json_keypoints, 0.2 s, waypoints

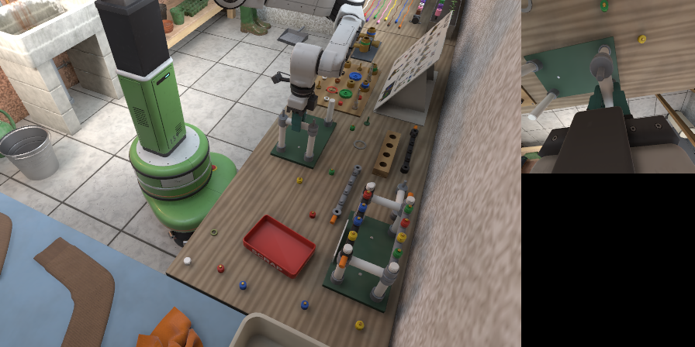R 640 -151 142, -1 1 -100, -1 -100 -1, 20. Base. Camera 896 -963 837, -29 61 -74, 90 43 1
{"arm": {"points": [640.7, -152.0, 262.4, 639.9, -130.7, 142.6, 639.4, -170.4, 142.2]}, "base": [0.0, 0.0, 0.000]}

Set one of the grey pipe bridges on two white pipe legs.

{"arm": {"points": [640.8, -152.0, 254.0, 640.0, -133.6, 134.3, 639.6, -167.5, 133.9]}, "base": [0.1, 0.0, 0.000]}
